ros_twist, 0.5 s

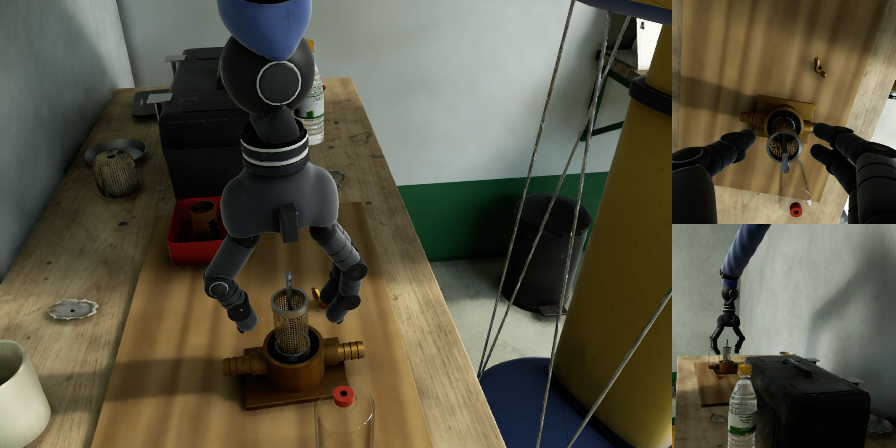R 731 68 120, -1 0 -100, -98 21 1, 73, tips 0 -48 176, 15 47 178, -15 47 178. Camera 892 490 531, -38 -74 -56, -88 47 -1

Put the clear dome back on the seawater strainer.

twist: {linear: {x: 0.002, y: 0.009, z: 0.128}, angular: {x: 0.00, y: 0.00, z: 0.00}}
gripper: {position: 0.073}
thumb: {thumb_x: 0.000, thumb_y: 0.000, thumb_z: 0.000}
index: {index_x: 0.000, index_y: 0.000, index_z: 0.000}
middle: {middle_x: 0.000, middle_y: 0.000, middle_z: 0.000}
